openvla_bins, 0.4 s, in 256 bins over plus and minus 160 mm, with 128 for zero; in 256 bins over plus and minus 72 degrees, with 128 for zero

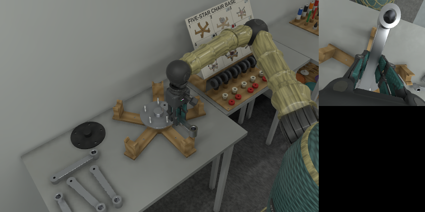R 72 44 1208, 3 71 71, -80 44 -41, 28. Camera 1033, -4 -70 -71

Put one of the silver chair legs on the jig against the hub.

137 129 136 128 128 128 41
